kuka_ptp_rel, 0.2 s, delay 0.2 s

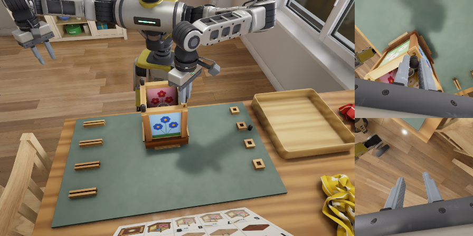R joints 111 71 -86 111 -75 110 -24, 369 -330 283, 1 0 -100, 91 -41 1, 34. L joints 123 47 -110 97 -68 92 112, 448 232 265, 0 0 -100, 91 -41 0, 17. Torso joints 411. Base. Camera 942 319 732, -64 -15 -75, -22 98 0

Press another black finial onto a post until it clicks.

L: PTP_REL {A1 -0.51, A2 0.16, A3 -0.20, A4 0.37, A5 -0.45, A6 -0.61, A7 0.13}
L: GRIP(0.2)
